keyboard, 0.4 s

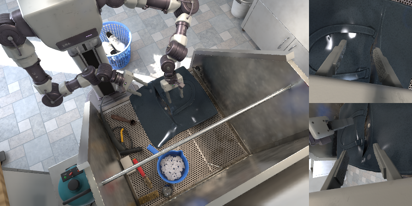R -80 1023 480, 81 56 -16, -53 60 -60, 58. L 97 1062 441, 22 86 -46, -90 1 -43, 63. Camera 1142, -2 93 37, 100 2 0

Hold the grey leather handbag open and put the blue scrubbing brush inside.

L> d2 r70 w17 k5 e2 l2 z10
